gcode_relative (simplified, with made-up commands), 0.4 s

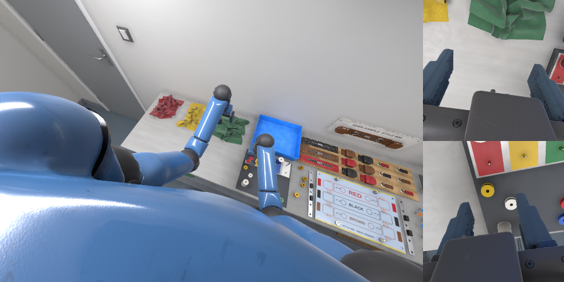R 467 -95 949, 1 -1 -100, 0 -100 1, 54. L 587 148 1086, 20 0 -98, 0 -100 0, 94. Base. Camera 91 23 1752, 44 17 -88, 36 -93 0

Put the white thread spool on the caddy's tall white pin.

T1 G91 G1 X-91.4 Y-0.7 Z-9.5 A0.1 B0.1 C0.0 S53.8
